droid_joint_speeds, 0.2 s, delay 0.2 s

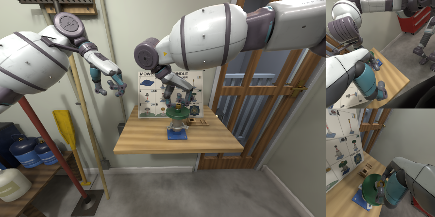R joints 158 24 -110 101 -79 114 -27, 703 -95 154, 1 -1 -100, 8 -100 1, 8, tips 24 37 133, 26 76 135, 9 54 80. L joints 119 44 -50 91 118 -103 -48, 696 187 219, 1 0 -100, 28 96 0, 24, tips 24 -28 133, 25 -89 135, 9 -54 93. Torso joints 284. Camera 268 -4 381, 88 -4 -47, -5 -100 0

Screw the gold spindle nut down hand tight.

[-0.05, -0.09, -0.27, -0.62, 1.19, -0.06, 1.65, 1.00, 0.000, 0.000, 0.000, 0.000, 0.000, 0.000, 0.000, 0.000, 0.000, 0.00, 0.00, 0.00, 0.00, 0.00, 0.00, 0.00, 0.80, 0.000, 0.000, 0.000, 0.000, 0.000, 0.000, 0.000, 0.000, 0.000, 0.002]
